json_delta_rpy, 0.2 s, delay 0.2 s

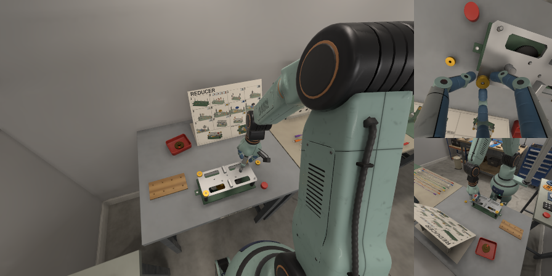R 417 -49 86, 0 0 -100, 11 99 0, 31, tips 0 -24 147, 20 12 147, -20 12 147. Base. Camera 45 197 715, 65 -11 -76, -17 -99 0

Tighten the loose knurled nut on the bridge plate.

{"arm": {"rotation": {"roll": 0.0, "pitch": 0.0, "yaw": 25.6}, "grip": 0.15, "thumb": {"thumb_x": 0.0, "thumb_y": 6.1, "thumb_z": 0.0}, "index": {"index_x": -4.3, "index_y": -2.7, "index_z": 0.0}, "middle": {"middle_x": 4.7, "middle_y": -3.1, "middle_z": 0.1}}}
